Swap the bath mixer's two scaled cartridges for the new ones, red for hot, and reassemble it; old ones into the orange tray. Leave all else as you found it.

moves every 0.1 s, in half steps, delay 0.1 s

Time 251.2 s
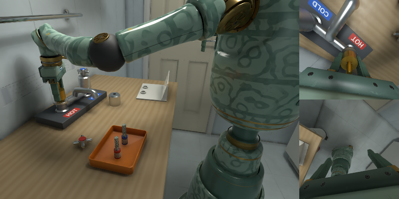C527 R588557520501600500581500558110e660503524 L414583404500600501515501401050e473529361

hold
hold
L500498500500492500500
L500498500500456500500
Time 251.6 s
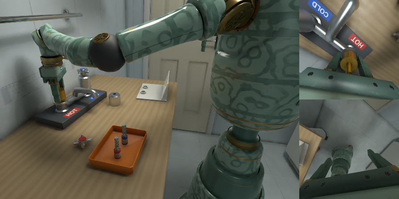C527 R588557520501600500581500558110e660503524 L415583404500600501517501401050e473528360

L500498500500418500500
L500498500500400500500
L501500499500396500500
L501500499500394500500
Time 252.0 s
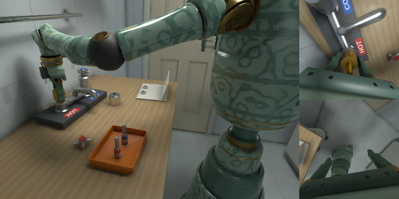C527 R588557520501600500581500558110e660503524 L414583404500600501567501426050e473528360

L501498499500394500500
L500498500500394500500
L500498500500396500500
L500500500500396500500
